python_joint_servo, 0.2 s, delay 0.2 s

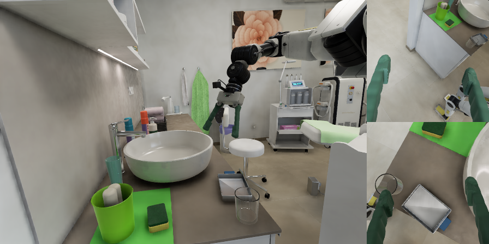R joints 70 104 -50 135 -49 1 -90, 422 -459 1021, 42 26 -87, 58 -81 4, 124. L joints 117 123 -53 130 -60 54 -94, 323 458 1273, 51 -64 -58, -74 -67 9, 124. Torso joints 458. Camera 627 198 1220, -9 -97 -22, -99 11 -7
right.servo_j([1.226, 1.816, -0.875, 2.361, -0.855, 0.009, -1.575])
right.gripper.move(0.124)
left.servo_j([2.043, 2.145, -0.928, 2.263, -1.042, 0.936, -1.640])
left.gripper.move(0.124)
torso.move(0.458)

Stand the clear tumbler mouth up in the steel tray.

right.servo_j([1.112, 1.666, -0.972, 2.443, -0.810, -0.233, -1.587])
